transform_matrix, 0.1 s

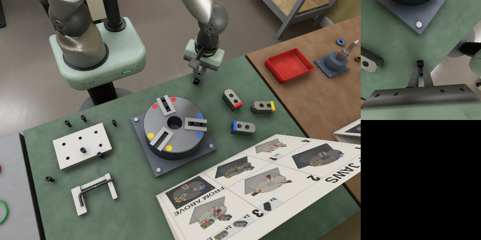R 330 315 30, 0 0 -100, -74 -67 0, 11. Base. Camera 692 3 618, -36 27 -89, 45 89 9
matrix: 0.670 -0.743 -0.005 0.330 -0.743 -0.670 0.003 0.315 -0.005 0.002 -1.000 0.030; gripper: 0.011
base: 0.000 0.000 0.000

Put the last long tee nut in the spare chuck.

matrix: 0.660 -0.751 0.018 0.334 -0.751 -0.660 0.020 0.310 -0.003 -0.026 -1.000 0.060; gripper: 0.000
